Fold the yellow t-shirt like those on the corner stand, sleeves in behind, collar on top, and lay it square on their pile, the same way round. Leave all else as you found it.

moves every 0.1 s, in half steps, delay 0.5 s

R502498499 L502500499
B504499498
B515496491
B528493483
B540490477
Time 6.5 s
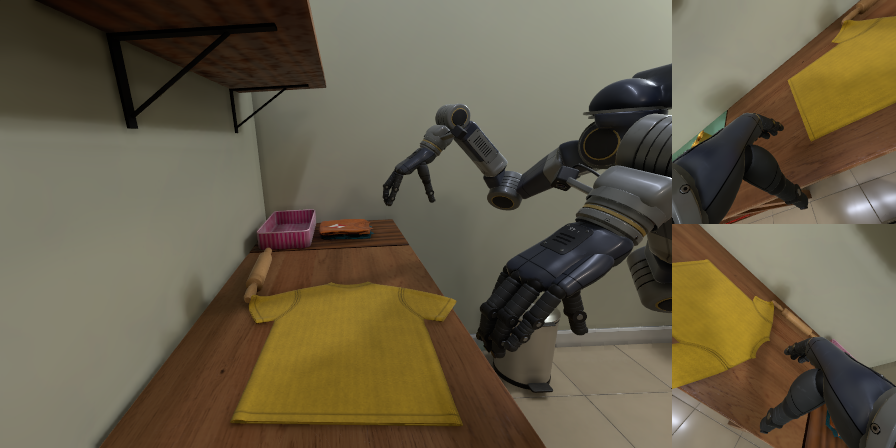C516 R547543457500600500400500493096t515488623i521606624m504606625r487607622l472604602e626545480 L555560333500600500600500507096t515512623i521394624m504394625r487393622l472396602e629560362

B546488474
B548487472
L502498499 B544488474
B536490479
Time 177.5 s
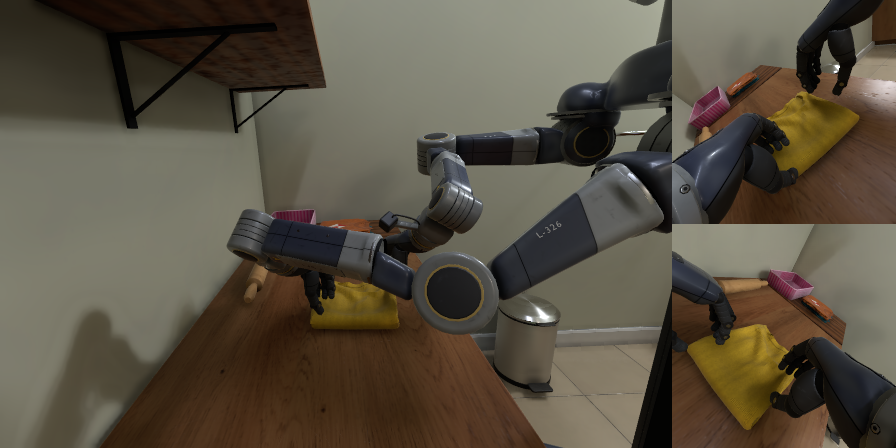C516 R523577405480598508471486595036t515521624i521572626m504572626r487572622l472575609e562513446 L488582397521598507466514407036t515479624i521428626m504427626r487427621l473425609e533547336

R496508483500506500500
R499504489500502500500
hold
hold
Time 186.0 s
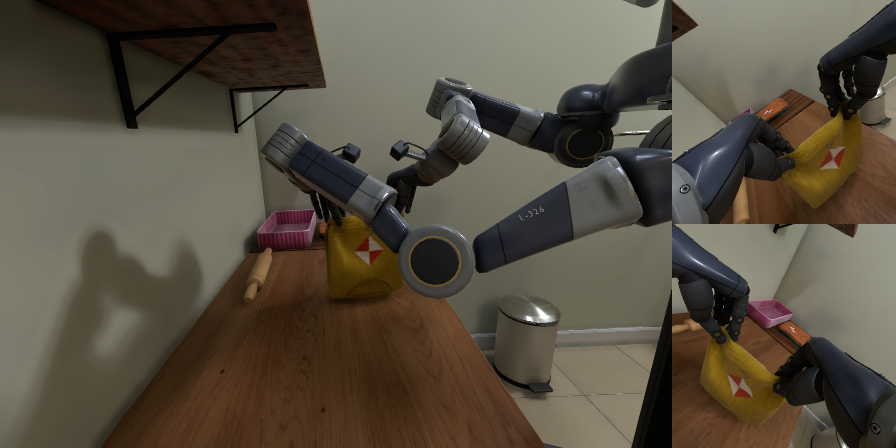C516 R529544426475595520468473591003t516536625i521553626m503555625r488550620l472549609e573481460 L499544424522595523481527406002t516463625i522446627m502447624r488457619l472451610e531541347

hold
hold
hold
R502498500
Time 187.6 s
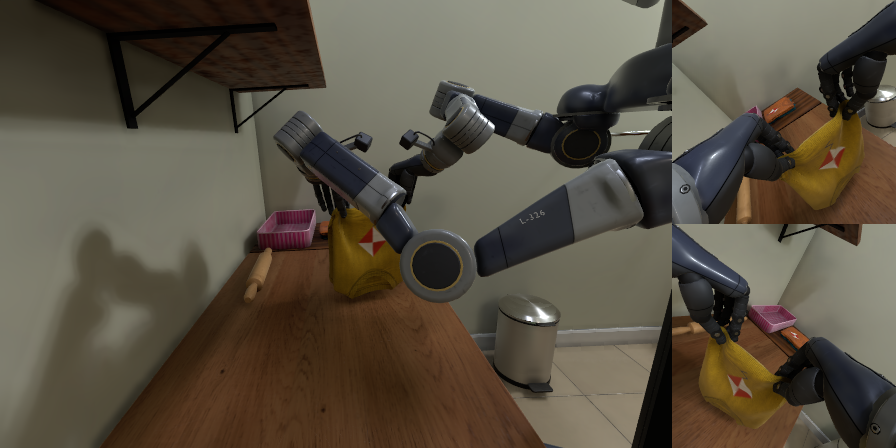C516 R531540430474595518462473588003t516536625i521553626m503555625r488550620l472549609e577481468 L501540426520595525488527405002t516463625i522446627m502447624r488457619l472451610e532543347

R504498507500496500500 L506496501500496500500
R508496517500490500500e516508527 L509494504500490500500
R509494523500488500500e524508537 L510494509500488500500
R509494523500488500500e528502536 L512496509500488500500
R510494525500486500500e531510541 L514496510500486500500
R510494525500486500500e531522547 L515494508500486500500
R510494527500486500500e536518544 L514494510500486498500
R511494530500484498500e543520548 L516494510499484498500
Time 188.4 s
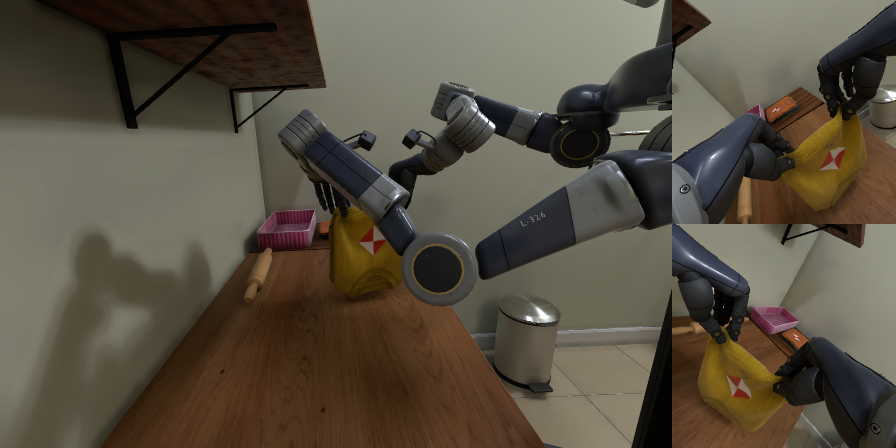C516 R532540432473595517459473587003t516536625i521553626m503555625r488550620l472549609e579482471 L502540426520595525492527404002t516463625i522446627m502447625r488457619l472451610e532544347

R511494532500482498500e547532551 L518492511498482500500
R511494532500482500500e551540552 L519492513500482500500
R511492532500482500500e554540547 L521494514500482500500
R510492534500482498500e563530545 L522494512500480498500
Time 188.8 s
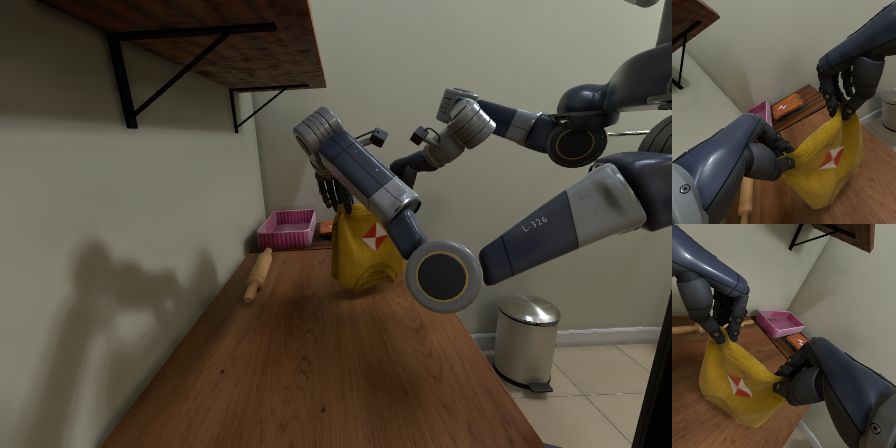C516 R533539437472595514450473582003t516536625i521553626m503555625r488549620l472549609e585484480 L504539428517595527501527404002t516463625i523446627m502446625r488457619l472451610e534546346

R512494534499480498500e569530538 L522492512500480498500
R512494534498480500500e575532538 L524494512498480500500t506457476
R512496534500480500500 L526494513498480500500
R512496534500480498500 L528494513500480498500
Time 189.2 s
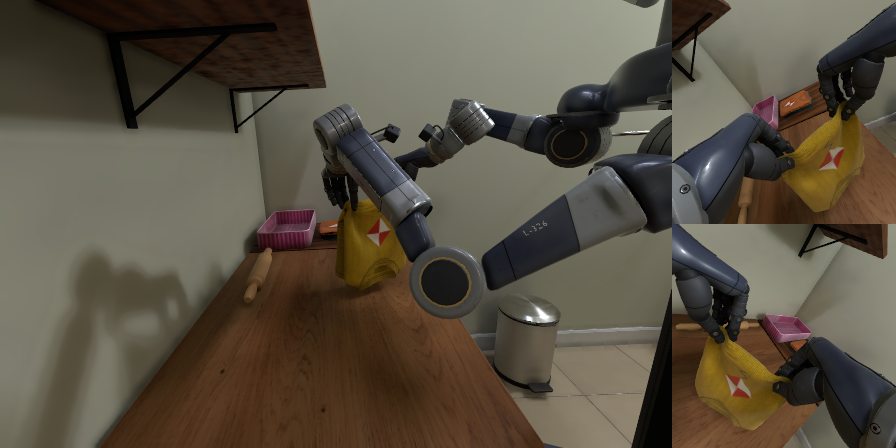C516 R535538445471595510438474574002t516536625i521553626m503554625r488549620l472549609e595490490 L508538432514595529516527405002t515463625i523446627m502446625r488457619l472451610e535549346

R510496534500478498500 L527496515500480498500
R510496534500478498500 L527496515499480498500
R510496534500478498500 L530496514499480498500
R510496534500480498500 L530498514500478500500
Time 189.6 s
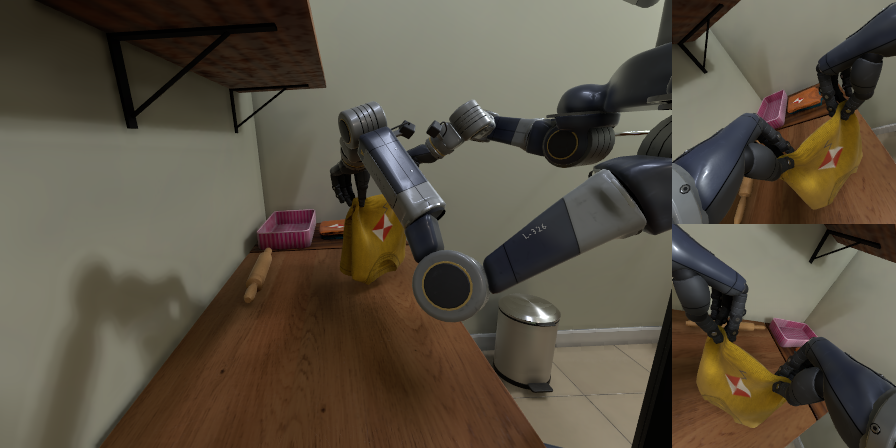C516 R537537453471596505428475564002t517536625i521553626m503554625r488549620l472549609e610497499 L512537435510595530530526408002t514463625i523446627m502446625r488457619l472451610e537551347

R511498532500480498500e564520502 L530500514500478500500
R511498532500478498500e560520499 L531498514499480498500
R511498532500478498500m502491495e555520495 L531496514499480498500e503494511
R511498530500480498500e547518495 L531498516499480498500e505494520
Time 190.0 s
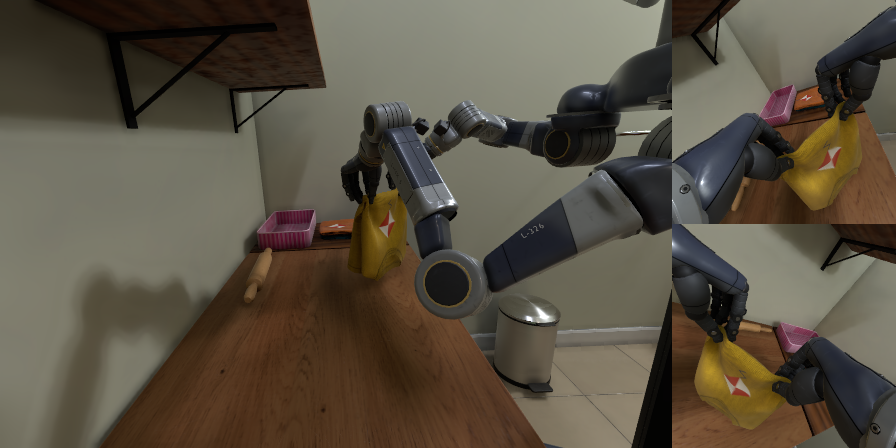C516 R539536460472596501418476552002t517536625i521553626m503554625r489549620l472549609e627502503 L518536439507595531545525414001t514463625i523446627m502446625r488457619l472451610e538552350

R512500528500480498500e538520495 L531500514499480498500
R510498527500480500500e533522494 L533498515500480498500
R510498527500480498500e528516495 L533498515500480498500
R510498525502480499500 L533498515499480498500
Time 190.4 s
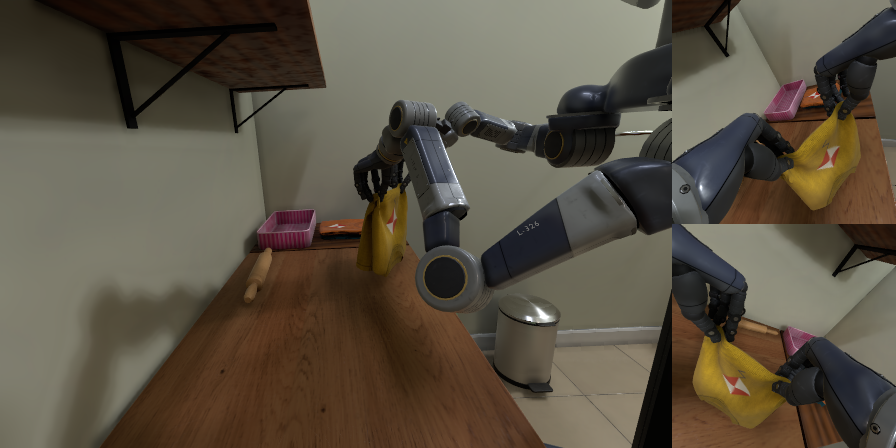C516 R541536467474596497411477540002t518536625i521553626m503554625r489549620l472549609e641507504 L523536442504595531557524421001t513462625i523446627m502445625r488457619l472451610e540553354

R511498523502480499500 L531498514500482498500
R511500521501482496500 L531500516500482498500
R511498521501484496500 L531498516500482498500
R509498521500482498500 L530498514499484498500
